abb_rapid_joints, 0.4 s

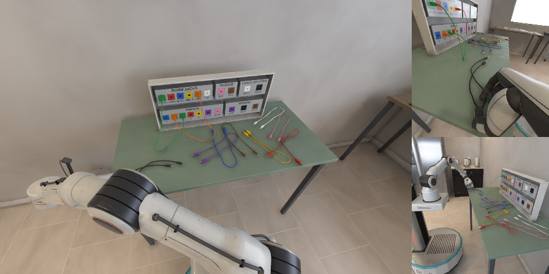R joints -66 57 66 -71 101 141, 493 513 2, 46 6 -88, 13 -99 0, 8, tips 24 47 158, 24 89 160, 9 63 96, -14 58 87, -31 57 80. Torso joints 461. Base. Camera 22 151 731, 71 -7 -70, -10 -100 0
MoveAbsJ [-66.0,56.8,65.7,-70.5,100.7,141.1], vmax, fine, tool0;
g_MoveTo 7.8;
Set_thumb [23.7,46.6,157.9];
Set_index [24.2,88.7,160.0];
Set_middle [9.4,62.7,96.3];
Set_ring [-14.0,57.8,87.2];
Set_little [-30.8,56.6,79.8];
Set_torso [461.1];
Set_base [0.0,0.0,0.0];

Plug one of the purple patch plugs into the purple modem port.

MoveAbsJ [-66.0,55.1,66.2,-71.0,102.2,139.4], vmax, fine, tool0;
g_MoveTo 54.0;
Set_thumb [16.3,13.9,162.0];
Set_index [19.7,117.2,163.9];
Set_middle [8.3,62.0,105.4];
Set_ring [-13.9,56.9,94.3];
Set_little [-30.8,56.6,81.8];
